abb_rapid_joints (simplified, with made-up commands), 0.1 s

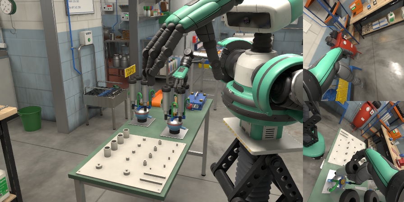R joints 107 133 -101 92 115 -89 -88, 141 -599 299, 1 -2 -100, 67 74 -1, 44, tips 13 16 124, 24 74 125, 4 76 125, -10 43 56, -22 42 51. L joints 16 113 20 90 111 -86 7, 380 463 667, 0 0 -100, -100 0 0, 96, tips 15 12 123, 21 -106 124, 4 -106 125, -13 -107 122, -28 -104 102. Torso joints 390. Base. Camera 486 902 780, -11 -94 -34, -99 11 -1
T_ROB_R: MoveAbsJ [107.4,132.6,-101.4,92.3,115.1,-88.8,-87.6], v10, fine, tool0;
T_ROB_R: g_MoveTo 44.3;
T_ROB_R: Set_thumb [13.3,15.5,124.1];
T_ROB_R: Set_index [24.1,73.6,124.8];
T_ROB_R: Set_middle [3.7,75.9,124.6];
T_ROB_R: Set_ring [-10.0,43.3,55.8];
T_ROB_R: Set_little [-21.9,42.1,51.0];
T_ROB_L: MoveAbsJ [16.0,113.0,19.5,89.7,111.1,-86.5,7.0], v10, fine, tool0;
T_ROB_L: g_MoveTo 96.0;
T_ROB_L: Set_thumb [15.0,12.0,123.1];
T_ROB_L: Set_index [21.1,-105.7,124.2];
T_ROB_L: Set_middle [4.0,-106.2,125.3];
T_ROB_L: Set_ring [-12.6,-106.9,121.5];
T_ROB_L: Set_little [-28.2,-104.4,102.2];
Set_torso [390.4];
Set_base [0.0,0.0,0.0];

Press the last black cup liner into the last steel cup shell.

T_ROB_R: MoveAbsJ [107.8,131.9,-103.6,90.3,115.0,-88.2,-89.1], v100, fine, tool0;
T_ROB_R: g_MoveTo 29.5;
T_ROB_R: Set_thumb [20.0,69.0,100.4];
T_ROB_R: Set_index [20.7,46.2,116.1];
T_ROB_R: Set_middle [4.8,47.5,114.1];
T_ROB_R: Set_ring [-10.1,43.6,55.6];
T_ROB_R: Set_little [-21.2,41.3,50.9];
T_ROB_L: MoveAbsJ [15.3,113.9,20.0,89.8,111.7,-86.2,7.5], v40, fine, tool0;
Set_base [0.1,0.0,0.0];
